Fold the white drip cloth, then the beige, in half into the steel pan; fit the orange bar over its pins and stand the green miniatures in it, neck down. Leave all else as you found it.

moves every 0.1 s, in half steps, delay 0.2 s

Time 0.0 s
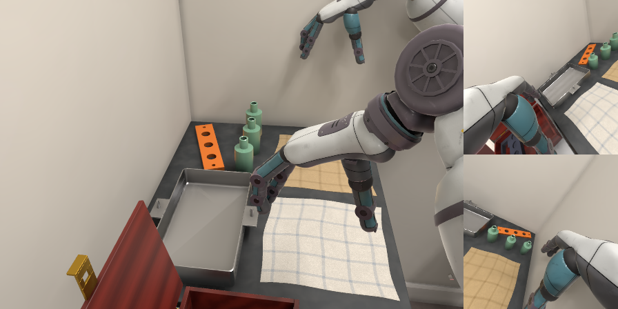C535 R563594500500600500408500539119t521486652i530630654m506630655e681601471 L528596355500600500592500462119t521514652i530370654m506370654e585596249

hold
B502503502
B509510509
B516519516
B522525522
B524528524
B522525522
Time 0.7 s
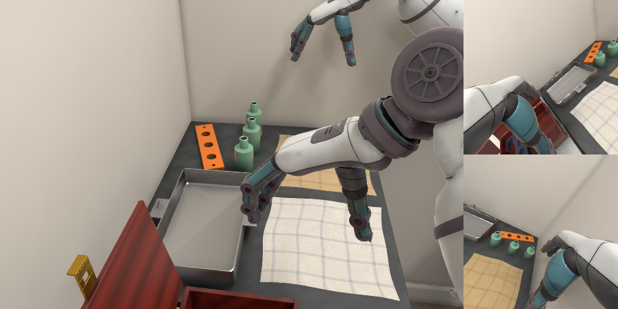C535 R554594493499600500407499536119t521486652i530630654m506630655e673601468 L522595348499600499594501465119t521514652i530370654m506370654e582596244

B515518516
B507508507
hold
hold
hold
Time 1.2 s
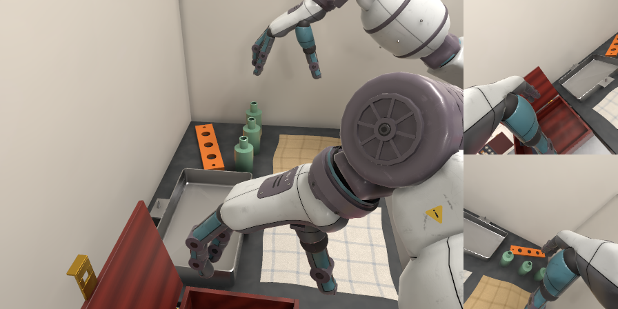C535 R532594478500600501405500531119t521486652i530630654m506630655e652601460 L509597331500600500595500470119t521514652i530370654m506370654e576596230

hold
hold
hold
hold
hold
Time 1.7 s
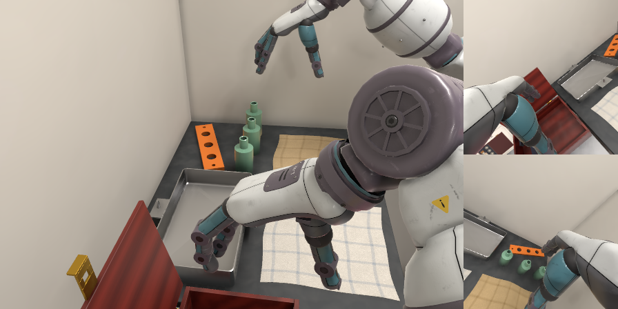C535 R533594479500600500405500531119t521486652i530630654m506630655e653601460 L510596332500600500595500470119t521514652i530370654m506370654e576596230

hold
hold
R506512482t500503501i500497501m500497500 L510514514500502500500t500497501i500503501m500503500
R513524463500502500500t500506501i500494501m500493500 L525528533t500494501i500506501m500507500
R522542441500504500500t500509501i500491501m500491500 L543546553500504500500t500491501i500509501m500510500
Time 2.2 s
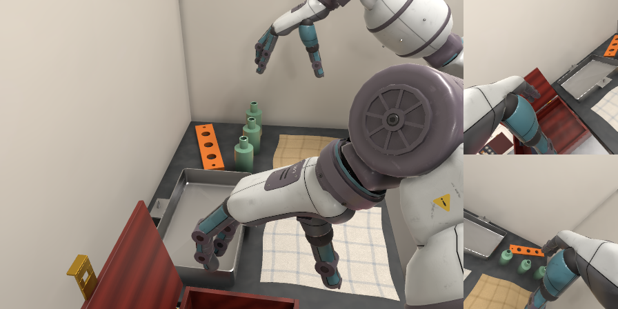C535 R533594479500600500405500531119t521486652i530630654m506630655e652601460 L510596332500600500595500470119t521513652i530370654m506370654e576596230

R526548427500506500500t500510500i500490500m500490500 L552556565500506500500t500490500i500510500m500510500
R530556418500506500500t500510500i500490500m500490500 L558566572500508500500t500490500i500510500m500510500
R529556416500506500500t500510500i500490500m500489500 L556564572500508500500t500490500i500510500m500510500
R531558413499506498500t500510500i500490500m500489500 L556564572500508500500t500490500i500510500m500511500
R531558413499506498500t500511500i500490500m500489500 L557564574500508500500t500489500i500510500m500511500e521534540
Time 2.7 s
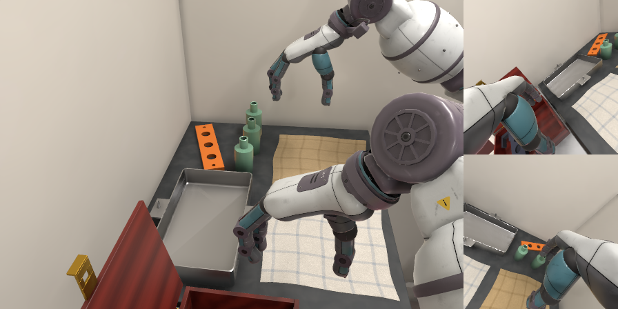C535 R540608459499600501406499535090t522503653i530612655m506613654e662613451 L524611349500600500594500465090t522497653i530388655m506387654e581606240

R529558414500506500500t500511500i500490500m500489500 L559566573500508500500t500489500i500510500m500511500e523532539
R529558416500506500500t500511500i500490500m500489500 L558566572500508500500t500489500i500510500m500511500e525532539
R531558415t500509500i500496500m500495500 L555562568502506499500t500491500i500504500m500505500e525532541
R531558415499504498500t500502500i500495500m500495500 L549556561502506499500t500498500i500505500m500505500
R529554420499506498500t500502500 L536540544t500498500
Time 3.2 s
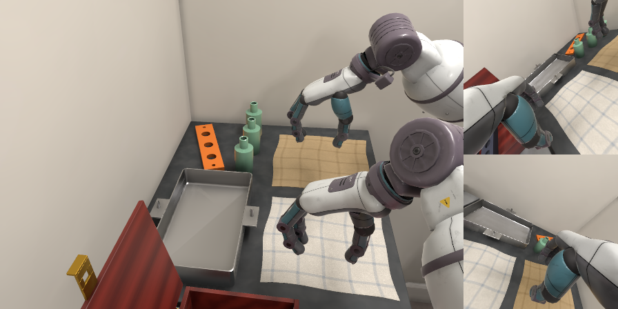C535 R547621439499600501408499540059t522518653i530598655m506598655e670621441 L537627366500600499591500459059t522482653i530402655m506403655e586613249

R525548429500506500500m500499500 L522524527501504502500m500501500
R517534448t500510499i500493499m500497499 L509510510t500490499i500507499m500503499
R510520468t500501500i500499500m500499500 Lt500499500i500500499m499500500
R503508487i500501500 Li500499500m499500500
Ri500503500m500501500 Lm500499500
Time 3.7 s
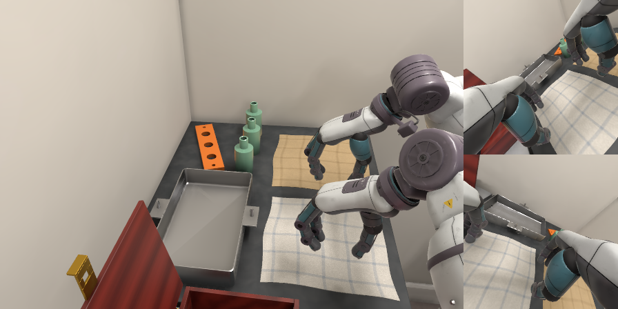C535 R553633421499600501410499544046t522525653i530591654m506593654e679629429 L544634375499600500590501456046t522475653i530409654m506407654e590618255

Rm500501500
R500500500 L501500502
R500504500 L500504500
R494522502 L494520500
R486542502498502499500 L489538499499498498500
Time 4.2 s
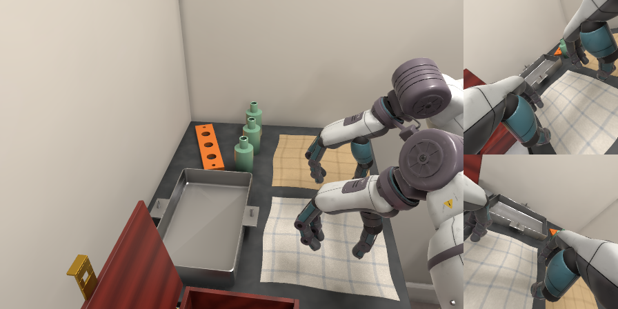C535 R553634420500600501410499543052t521522653i530594654m506594654e679629428 L544634375499600500590501456052t521478653i530406655m506406654e590618255

R480560503 L485556498
R478566504 L485562498
R486558502 L489556497e513504486
R496542499 L495540497e510502489
R500532500 L499530498e509504494
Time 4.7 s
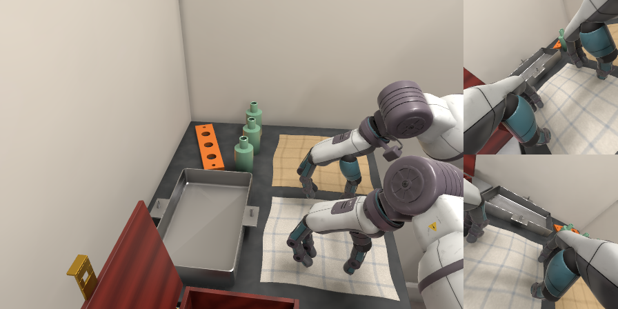C535 R549647421501600499410501544052t521522653i530594654m506594654e680630426 L541646375501600500590499457052t521478653i530406655m506406654e593619254

R502528499 L502528499e511506495
R500516500 L500518500e507504496
Le501500498
R500506500 L500506500500498500500i500499500
Ri500501500
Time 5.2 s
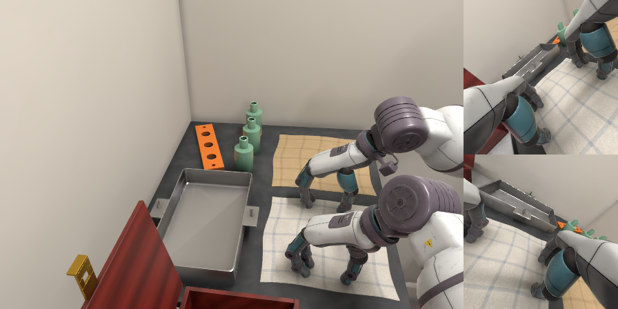C535 R549653421500600500410500544052t521522653i530593654m506594654e682631424 L541652374500600500590500457052t521479653i530407655m506406654e595620252

Li500498500
hold
Rm500501501
Ri500501501
Lm500500501
Rt500502500i500499500m500499501 Lt500498500i500500501m500501500
Rt500505500i500496500m500496500 Lt500495500i500504500m500505500
Ri500494500m500495500 Li500505500
Rt500505500m500495500 Lt500495500i500505500m500505500
Rt500504500i500493500m500495500 Lt500496500i500505500m500504500
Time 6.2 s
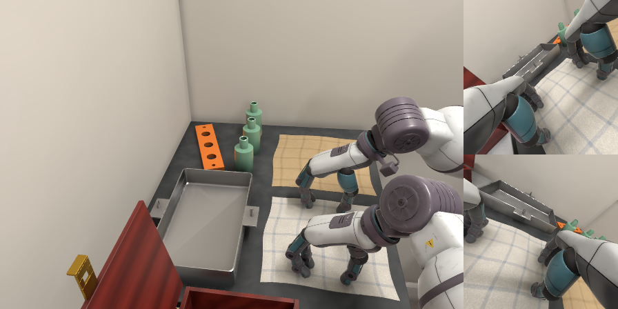C535 R549653421499600500410499544048t522524653i530592655m506593654e682631424 L541652375500600500590501457047t521476653i530408655m506408654e595620253

Rt500504500i500493500m500495500 Lt500496500i500505500m500504500
Rt500504500i500497499m500495500 Lt500496500i500501500m500504500
Rt500504500m500495500 Lt500496500m500504500
Rt500504500m500495500 Lt500496500m500504500
Rt500505500i500499500m500499500 Lt500495500m500504501
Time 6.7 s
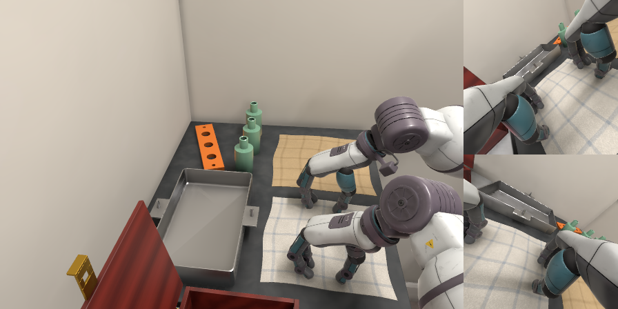C535 R549653421499600500410499544038t522530653i529591655m506586655e682631424 L541652375499600501591501458038t521470653i530409655m506415654e595620252

Rt500505500 Lt500495500m500504501
Rt499504500 Lt500495500m500505500
Rt499505500 Lt500495500m500503500
Rt499506500 Lt500495500m500501500
Rt500507500 Lt500494499m500501499
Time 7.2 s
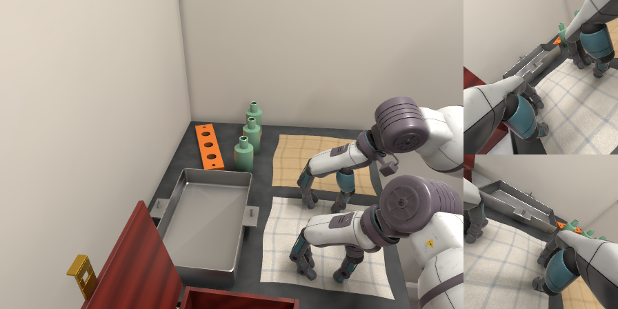C535 R549653421499600500410500544033t522534654i529588655m506587655e682631424 L541652375499600501591501457031t521465654i530409655m506419655e595620253

Rt500508498i500495499m500496499 Lt500494499
Rt501520494i500487498m500492498 Lt500494499
Rt503530489i500480495m500488497
Rt503526489i500483495m501490497
Rt502515494i500489497m501492498 Lt500498500
